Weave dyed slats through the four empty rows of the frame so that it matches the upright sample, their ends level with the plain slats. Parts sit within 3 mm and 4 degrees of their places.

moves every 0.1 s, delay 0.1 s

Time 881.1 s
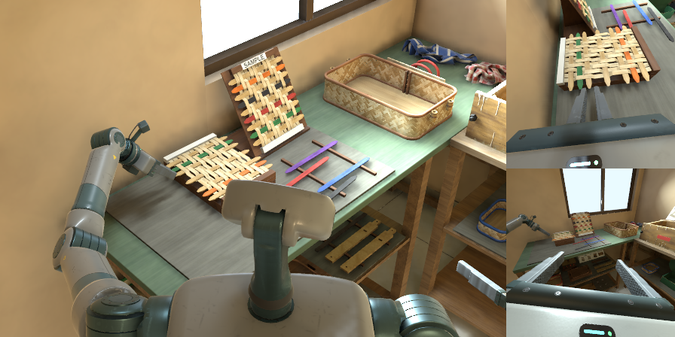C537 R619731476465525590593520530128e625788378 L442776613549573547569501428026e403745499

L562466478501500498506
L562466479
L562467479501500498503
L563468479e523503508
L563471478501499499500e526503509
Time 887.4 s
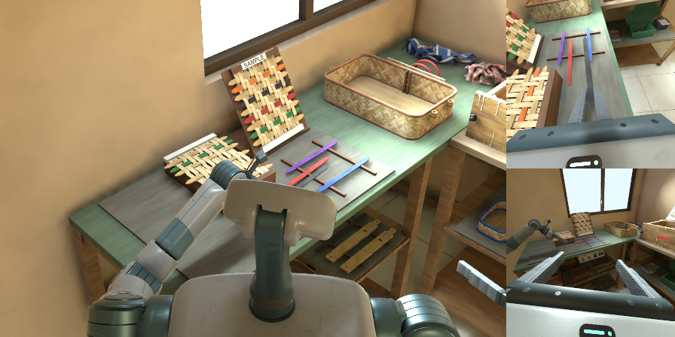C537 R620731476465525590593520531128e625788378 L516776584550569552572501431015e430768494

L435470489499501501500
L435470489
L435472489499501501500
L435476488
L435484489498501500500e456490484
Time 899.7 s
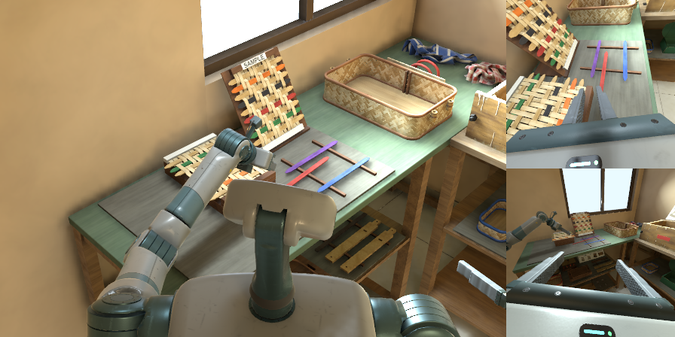C537 R620731476465525590593520530128e625788378 L513768612535569564588500452028e441754505

L536528511502495499500e525490505
L522521509e516490505
L512514507501498499500e510492504
L504507504
hold
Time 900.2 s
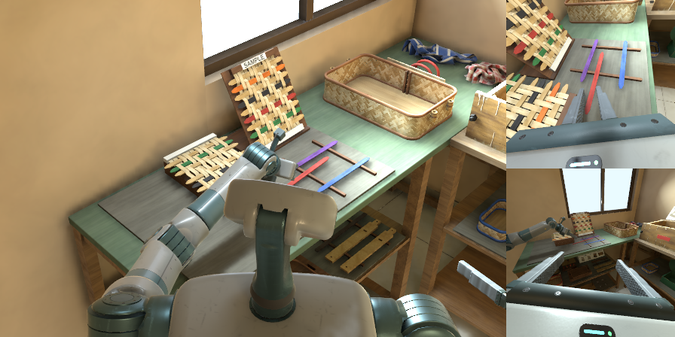C537 R620731476465525590593520530128e625788378 L525778616531567567591500458028e450751507

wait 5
L498499499
hold
L498499499
hold
hold
L499501500
L500504502
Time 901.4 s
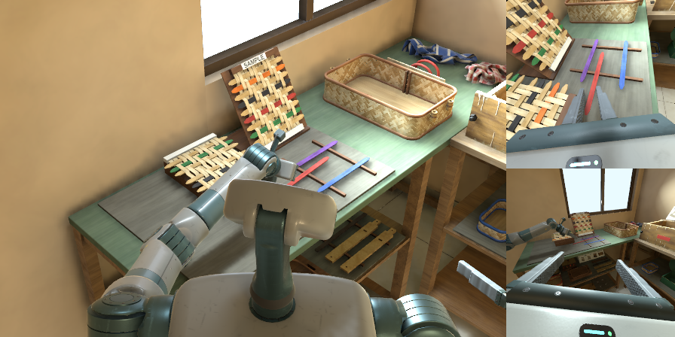C537 R620731476465525590593520530128e625788378 L525779616531567567591500458028e450750507

L502510505
L504515508
L505519510
L505521511499500500500
L504520511
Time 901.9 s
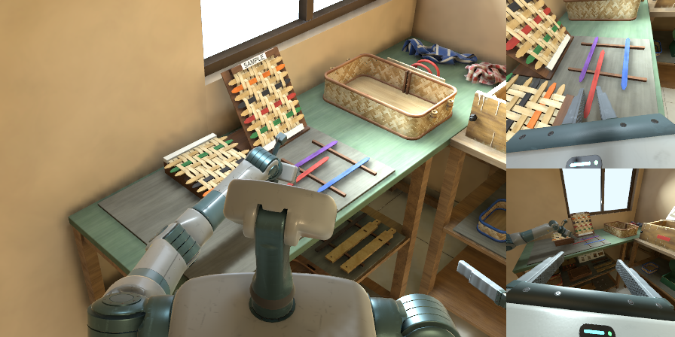C537 R620731476465525590593520530128e625788378 L527784619531567567591500458028e453750507

L504518509
L502515507
L501510505e510494502
L501506503e505492503
L500503502e503492503
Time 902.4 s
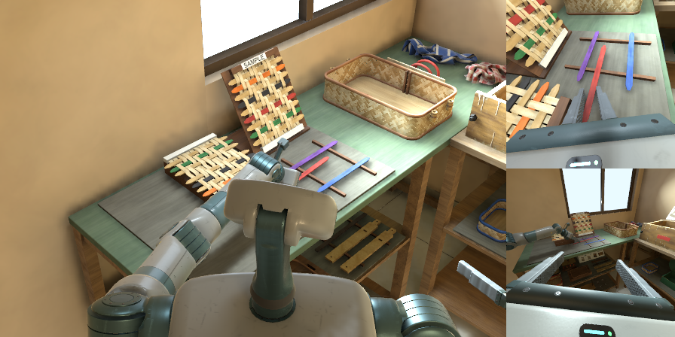C537 R620731476465525590593520530128e625788378 L528791623531568566591500458028e459748507

Le502494502
hold
hold
hold
L501499497500502500497
L503499495500505500500
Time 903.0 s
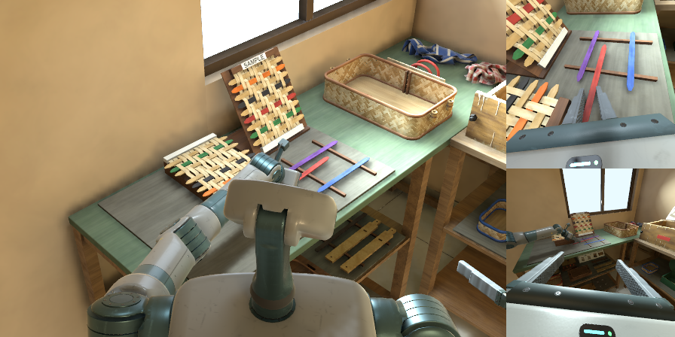C537 R620731476465525590593520530128e625788378 L528792624531568566591500458028e459746508

L505499493500510500500
L507499492500514500500
L506498492500515500500
L505498494501513500500
L502498496501509500497
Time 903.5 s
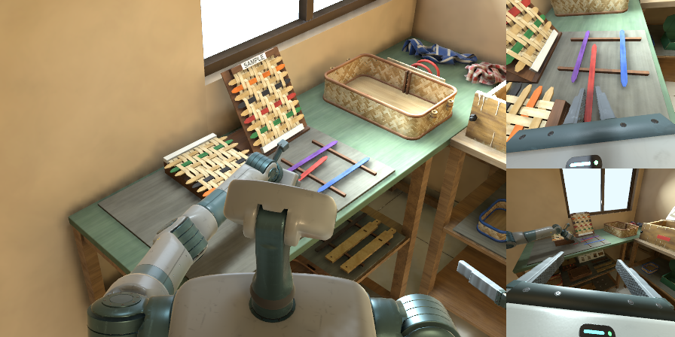C537 R620731476465525590593520530128e625788378 L531792622539568562584500446025e458746508

hold
hold
hold
hold
hold
hold
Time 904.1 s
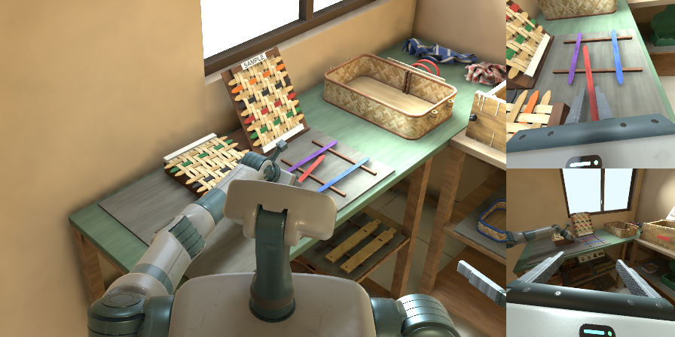C537 R620731476465525590593520530128e625788378 L531792621544568559580500440022e457746509

L499498498500500499478
hold
hold
L499499499500500500500
L499498498
L498495497
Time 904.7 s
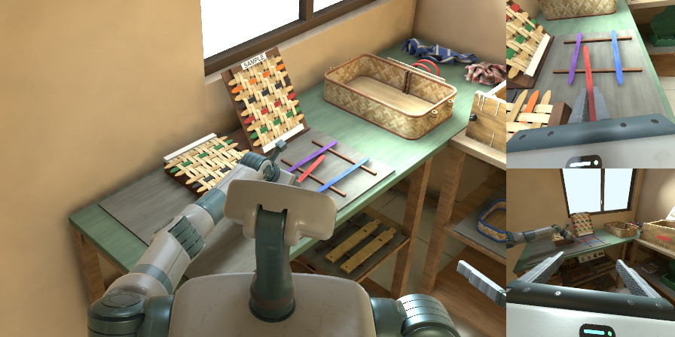C537 R620731476465525590593520530128e625788378 L531792621544567559580500440015e456746508

L495490494500500501500
L490484490
L484478483
L476472476499501500500
L468469469499502500500
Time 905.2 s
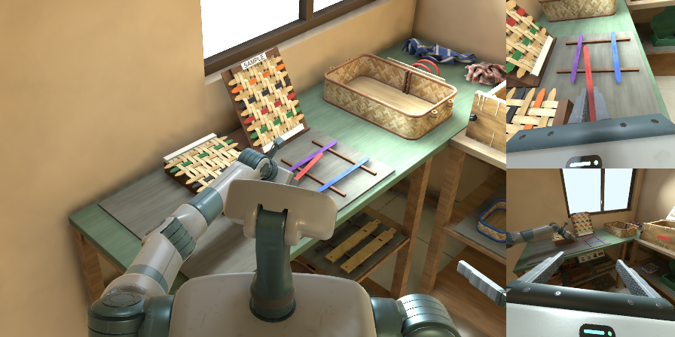C537 R620731476465525590593520531128e625788378 L528787618543568559580501440015e451747508

L461467464499503500500
L457467461499504500500
L455468459499504500500
L454468458498504501500
L454468458
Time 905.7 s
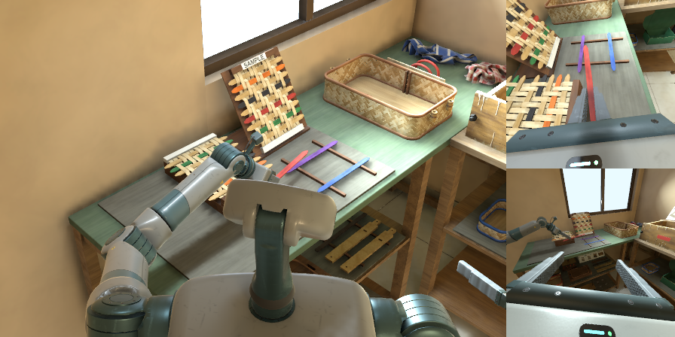C537 R619731476465525590593520531128e625788378 L513775604545568557578501437015e429751505

L453468459498503501500
L453469459498504501500
L452472463
L450478468498504501500
L446486477
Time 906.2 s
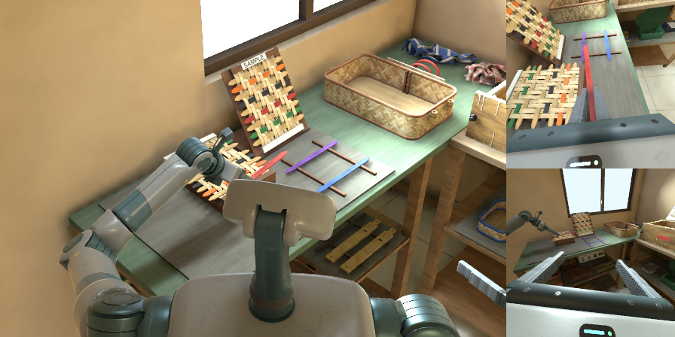C537 R620731476465525590593520531128e625788378 L494763588546570554575501434015e407749500

L443495485499503500500
L440502493499503500500
L439507497499503500500
L438508499
L438509500499502501500
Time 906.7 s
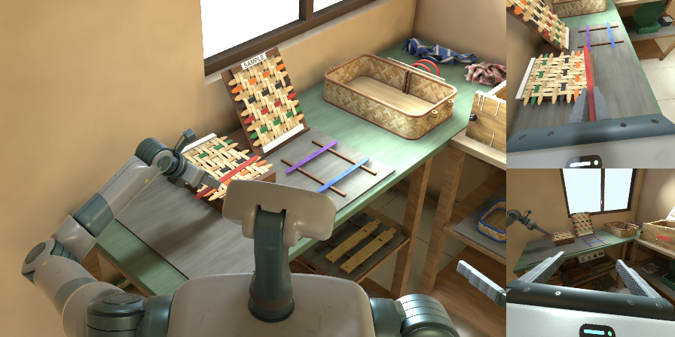C537 R619731476465525590593520531128e625788378 L472762584548571551573500431015e389747491

L438509500499502501500
L438509500499502501500
L438510500499502501500
L437509501500502501500
L438510500500502501500
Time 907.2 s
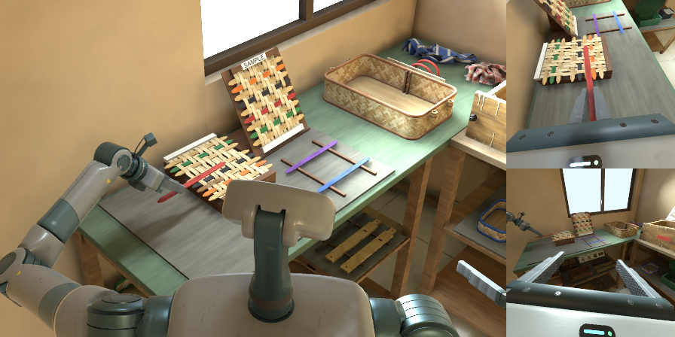C537 R619731476465525590593520530128e625788378 L447766584549572549571500429015e377744481

L438510500500502501500
L441510500499502500500
L445510501
L455513500499501501500
L467515500500501501500
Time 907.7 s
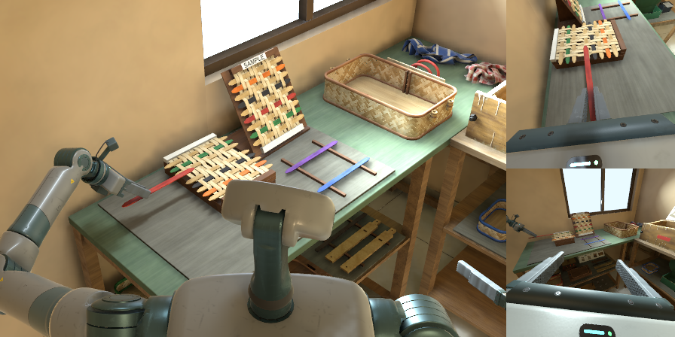C537 R619731476465525590593519530128e625788378 L424771585550573547569499427015e369742474

L480517500
L490518500
L496515501
L500512500
hold
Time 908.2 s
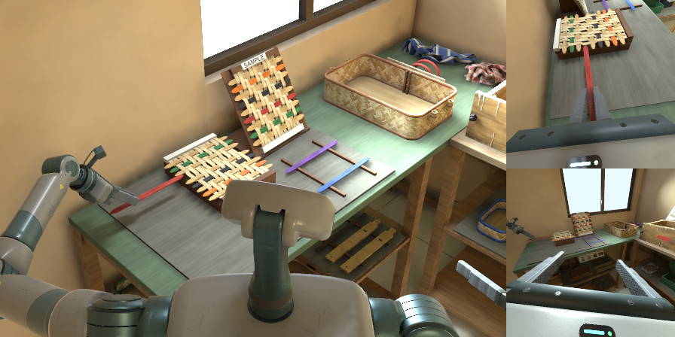C537 R619731476465525590593519530128e625788378 L417778585550573546568500427015e368743472

L501504499
hold
hold
hold
hold
L500498499
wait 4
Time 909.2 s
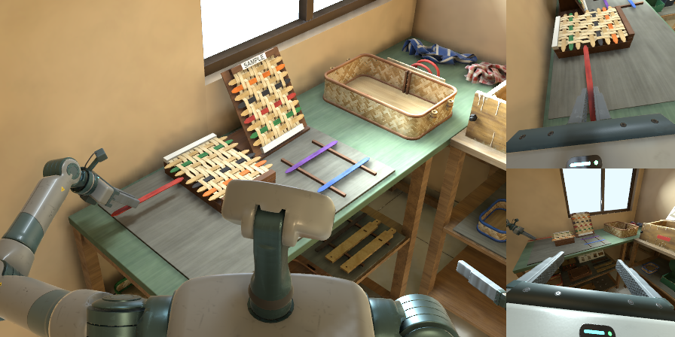C537 R619731476465525590593519530128e625788378 L417779585550573546568500427015e368744472

L501499499
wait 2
L503498501
L505498503
L507497505
L508498506
L508498506
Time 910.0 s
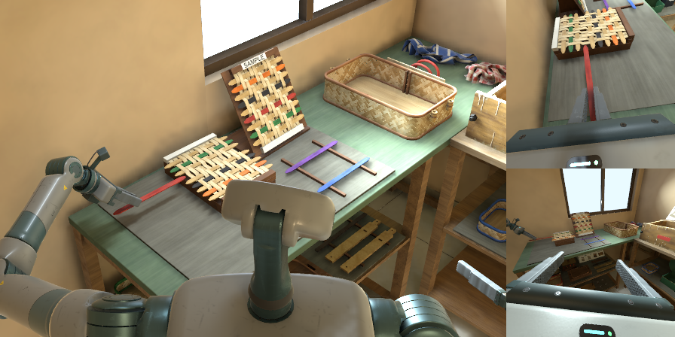C537 R619731476465525590593519530128e625788378 L419779587550573546568500427015e369744473

L508499506
L508500507
L508502507
L508504507
L508504506
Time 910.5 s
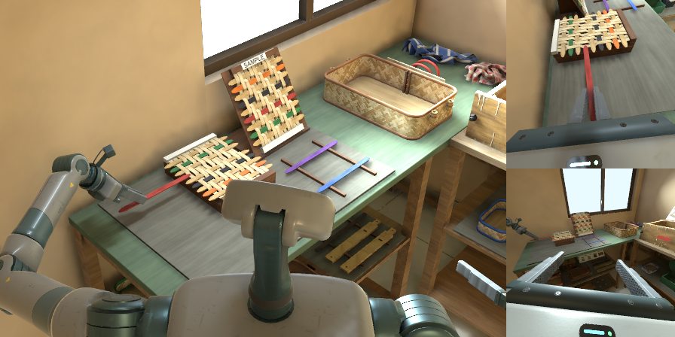C537 R619731476465525590593519530128e625788378 L422779590550573546568500427015e372744476

L509503507
L510501508
L512499510
L513497512
L517496515
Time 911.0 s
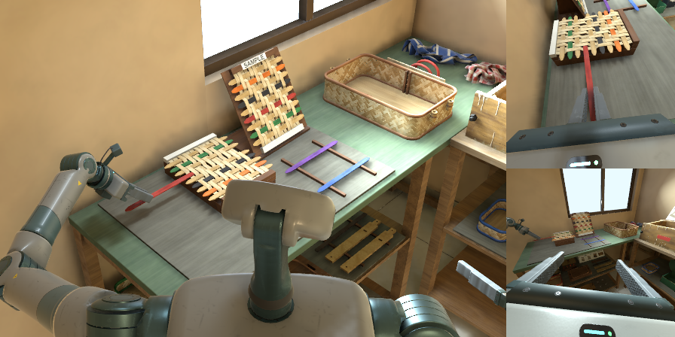C537 R619731476465525590593519530128e625788378 L426781593550573546568500427015e375745479

L522495519
L526497523
L530497526
L532498528
L532498528
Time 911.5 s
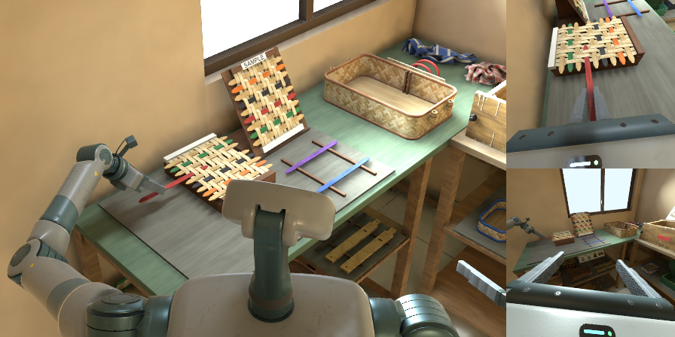C537 R619731476465525590593520530128e625788378 L435780602550573546568500427015e383744487

L529498526
L525498522
L519499517
L514499512
L508498507
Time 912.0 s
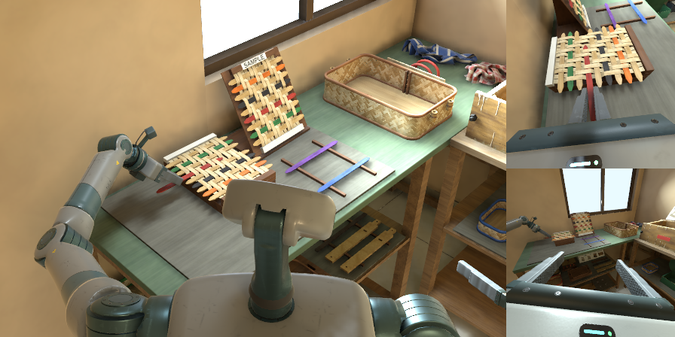C537 R619731476465525590593520530128e625788378 L446780612550574546568500427015e395741497

L504498503
hold
hold
hold
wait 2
L500499499500500499510
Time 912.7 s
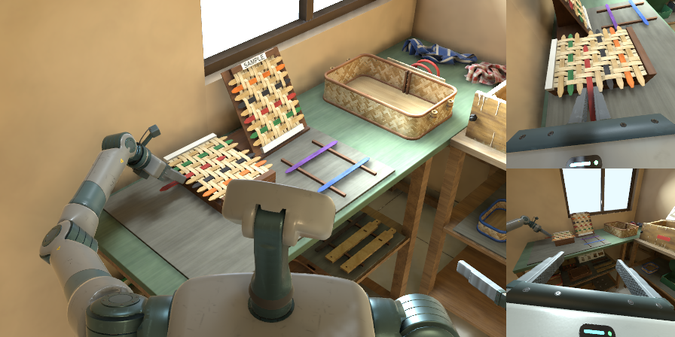C537 R619731476465525590593520530128e625788378 L447780613550574546568500427015e398741499

L500499499500500499506
hold
hold
L497499496
L492500491
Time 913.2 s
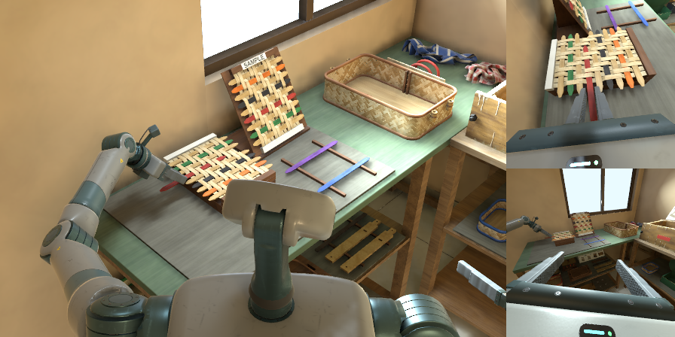C537 R619731476465525590593520530128e625788378 L447780613550573546568499427021e398741499

L483501484
L475502476
L469504471
L466508468
L469509470500501500500e473512473
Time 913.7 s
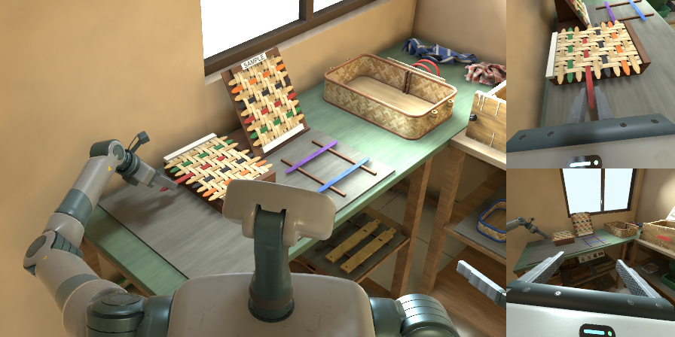C537 R619731476465525590593520531128e625788378 L439781606550573546568500427021e390743493

L474510475
L482508482
hold
hold
hold
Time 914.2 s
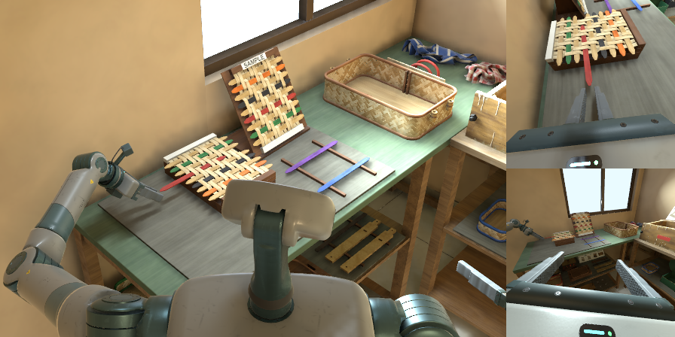C537 R619731476465525590593520530128e625788378 L431784598550573546568500426021e382747484

L500499498500500500479
hold
hold
hold
L501499501
L504499503
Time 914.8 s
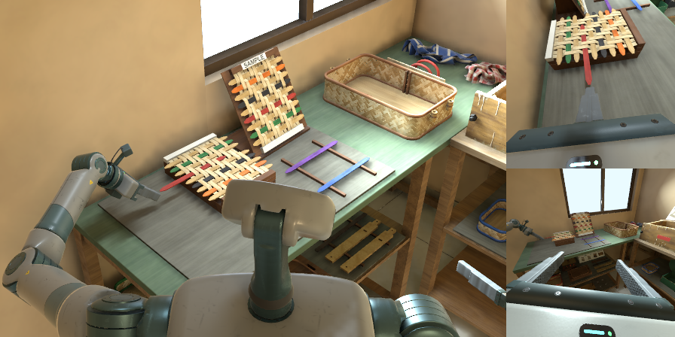C537 R619731476465525590593520530128e625788378 L431784598550573546568500426000e381747484

L508499507
L513499511
L516499514
L518498515
L518499515
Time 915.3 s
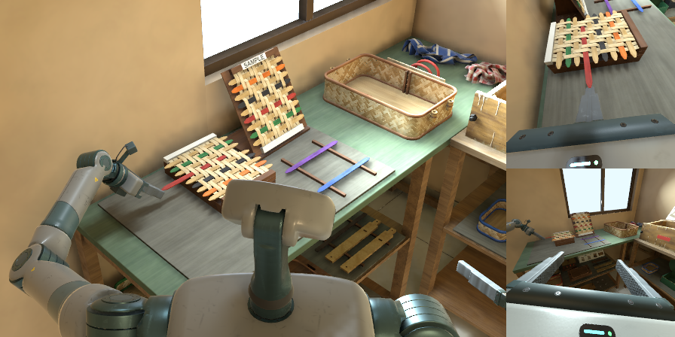C537 R619731476465525590593520530128e625788378 L434785601550573546568499426000e385746487

L518499515
L518498516
L517498516
L517498515
L515498513
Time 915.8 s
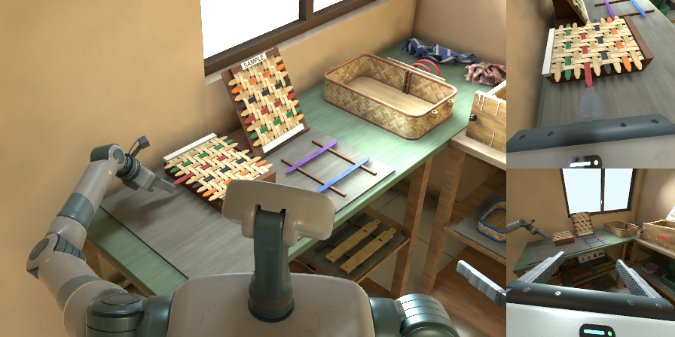C537 R619731476465525590593520530128e625788378 L441785608551573546568499426000e392745493

L511499509
L508499506
hold
hold
L500499500
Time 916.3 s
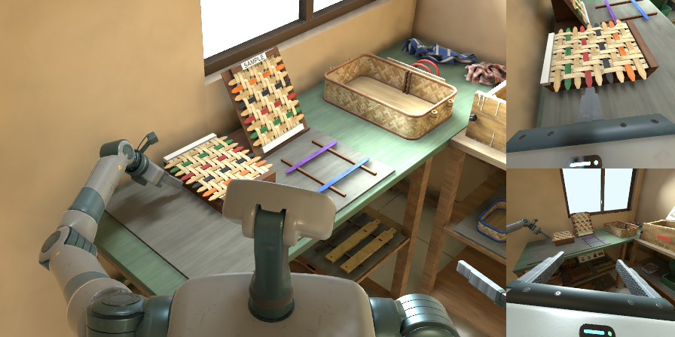C537 R619731476465525590593520530128e625788378 L446784612550573546568499426000e397744497

hold
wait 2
L498497497
L496496495500500500511
L491492491
L486487487500500500519
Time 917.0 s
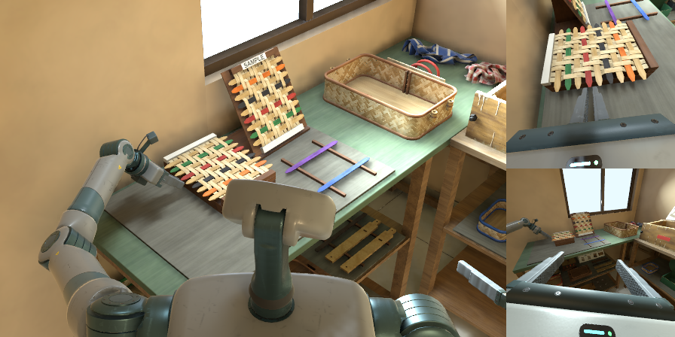C537 R619731476465525590593520530128e625788378 L445784611550573546568500426011e397744497

L482480483
L480473480500500500520
L479466480
L480460480500500500520
L481456480
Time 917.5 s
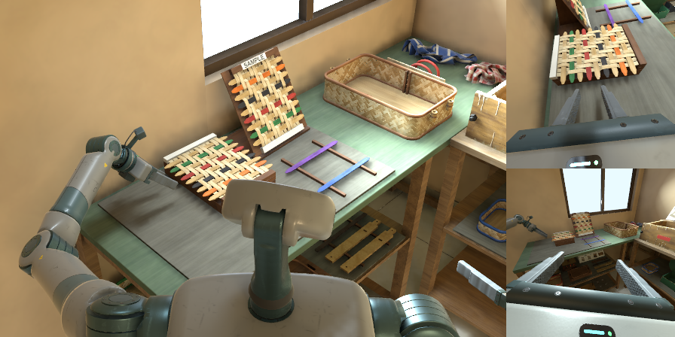C537 R619731476465525590593520530128e625788378 L438775605550573546568500427065e388742492

L481454481
L482457482
L484461484
L488470488
L491478491
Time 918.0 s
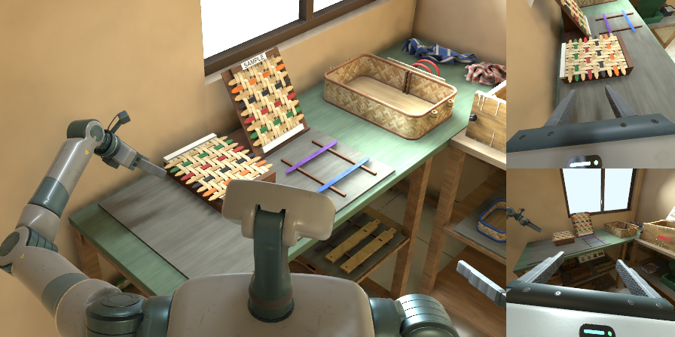C537 R619731476465525590593520530128e625788378 L431758598550573546568500427071e380735488

hold
hold
L499497498
hold
hold
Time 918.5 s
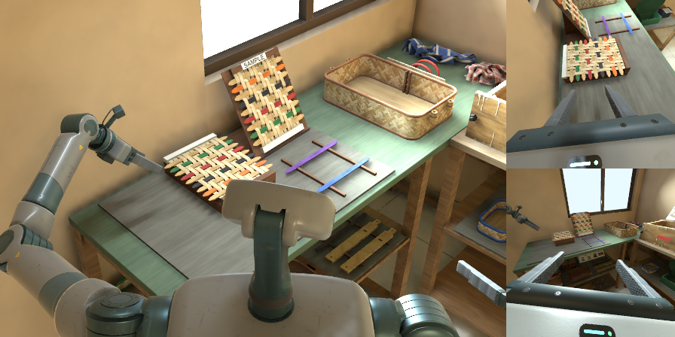C537 R619731476465525590593520530128e625788378 L430755597550573546568500427071e377733487

hold
hold
hold
hold
hold
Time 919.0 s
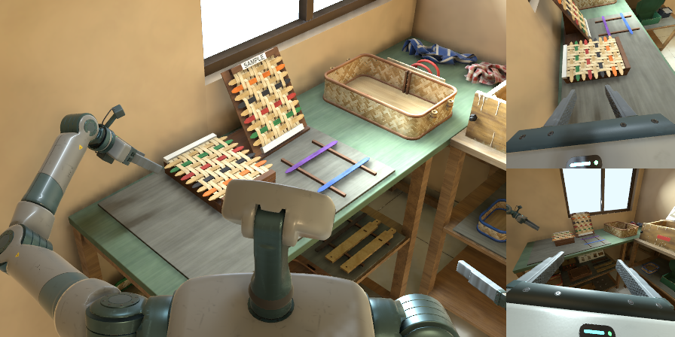C537 R619731476465525590593519530128e625788378 L430754597550573546568500427071e377733487

hold
hold
hold
hold
hold
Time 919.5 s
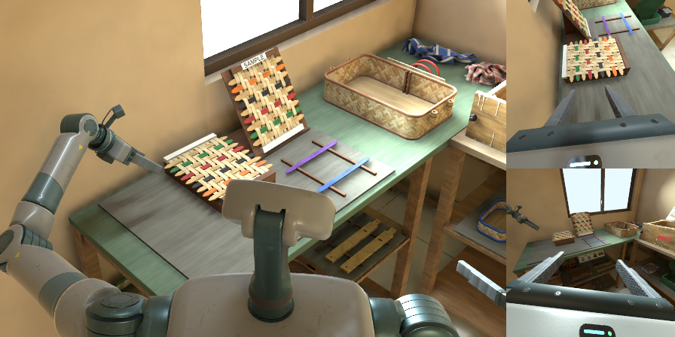C537 R619731476465525590593519530128e625788378 L430754597550573546568500427071e377733487

done
